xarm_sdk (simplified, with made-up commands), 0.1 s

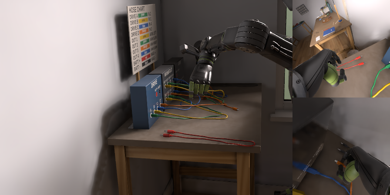R 570 -407 42, 12 17 -98, -5 -98 -18, 0, tips 18 35 106, 19 56 108, 7 45 63, -10 42 56, -22 41 51. L 469 284 138, 24 0 -97, 1 -100 0, 9, tips 18 -30 106, 18 -65 108, 7 -43 74, -10 -40 66, -22 -39 59. Base. Camera 201 1583 504, 32 -91 -26, -95 -31 -7
right.set_servo_cartesian([569.6, -406.5, 42.3, -169.5, -6.4, -4.3])
right.set_gripper_position(4)
right.move_thumb(18.5, 35.2, 105.7)
right.move_index(18.6, 56.3, 107.5)
right.move_middle(6.6, 45.1, 62.7)
right.move_ring(-10.5, 42.3, 56.0)
right.move_little(-21.9, 41.4, 50.7)
left.set_servo_cartesian([468.7, 283.7, 137.5, 179.8, -13.8, 0.4])
left.set_gripper_position(82)
left.move_thumb(17.6, -29.7, 106.3)
left.move_index(17.5, -64.5, 107.9)
left.move_middle(6.7, -43.4, 73.7)
left.move_ring(-10.0, -40.5, 65.6)
left.move_little(-21.6, -38.8, 59.3)
base.move(0.0, 0.0, 0.0)

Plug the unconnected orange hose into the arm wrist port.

right.set_servo_cartesian([574.3, -407.3, 40.0, -169.3, -6.9, -3.4])
right.set_gripper_position(0)
right.move_thumb(19.7, 49.4, 98.4)
right.move_index(21.5, 42.5, 99.2)
right.move_middle(6.6, 44.3, 63.2)
right.move_ring(-10.7, 42.5, 55.8)
right.move_little(-21.5, 41.4, 50.6)
left.set_servo_cartesian([468.6, 283.9, 137.6, 179.7, -13.7, 0.4])
left.set_gripper_position(85)
left.move_thumb(17.1, -30.1, 106.4)
left.move_index(17.5, -64.1, 107.2)
left.move_middle(6.6, -43.4, 73.8)
left.move_ring(-10.0, -40.5, 65.8)
left.move_little(-21.4, -38.8, 59.3)
